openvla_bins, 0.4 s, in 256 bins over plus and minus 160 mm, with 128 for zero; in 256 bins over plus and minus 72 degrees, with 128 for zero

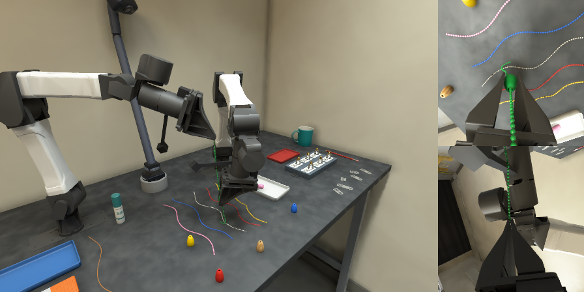R -19 -24 600, 94 33 9, 5 -39 92, 3. L 5 160 689, -11 93 34, -10 -35 93, 19. Camera 476, -2 -93 -36

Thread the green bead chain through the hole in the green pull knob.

128 129 128 128 128 129 6 128 128 128 128 128 128 60
